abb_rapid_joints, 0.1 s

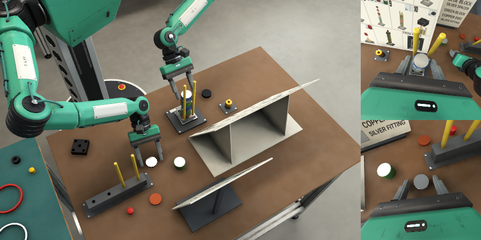R joints 89 31 -123 106 -145 79 125, 629 -211 16, 61 -34 -71, -49 -87 0, 64. L joints 93 30 -106 119 38 -66 -94, 591 28 155, 67 -24 -71, -34 -94 0, 56. Torso joints 605. Camera 1061 -548 1080, -36 42 -83, 76 65 0
T_ROB_R: MoveAbsJ [88.6,31.0,-123.2,106.4,-145.0,79.2,125.0], vmax, fine, tool0;
T_ROB_R: g_MoveTo 64.3;
T_ROB_L: MoveAbsJ [92.8,30.5,-106.4,119.4,37.7,-65.5,-94.3], vmax, fine, tool0;
T_ROB_L: g_MoveTo 55.5;
Set_torso [605.0];

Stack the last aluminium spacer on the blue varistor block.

T_ROB_R: MoveAbsJ [88.4,30.9,-123.1,106.2,-144.8,79.5,125.2], vmax, fine, tool0;
T_ROB_R: g_MoveTo 24.3;
